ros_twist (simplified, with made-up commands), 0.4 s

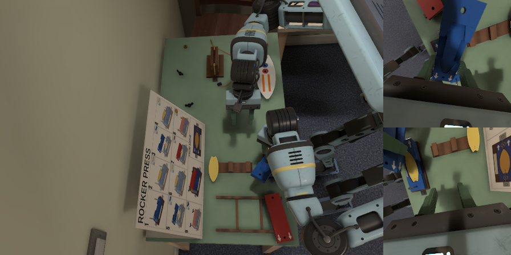R 495 -96 125, 7 35 -93, 98 -18 1, 46. L 418 42 117, 1 11 -99, 72 -69 -7, 51. Base. Camera 617 366 1093, 5 -44 -90, -98 14 -12

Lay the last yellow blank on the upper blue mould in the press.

right_twist: {linear: {x: 0.170, y: 0.009, z: -0.044}, angular: {x: -0.16, y: 0.04, z: 0.00}}
right_gripper: {position: 0.046}
left_twist: {linear: {x: -0.014, y: -0.014, z: -0.017}, angular: {x: 0.06, y: 0.18, z: -1.81}}
left_gripper: {position: 0.041}
cmd_vel: {linear: {x: 0.000, y: 0.000}, angular: {z: 0.000}}
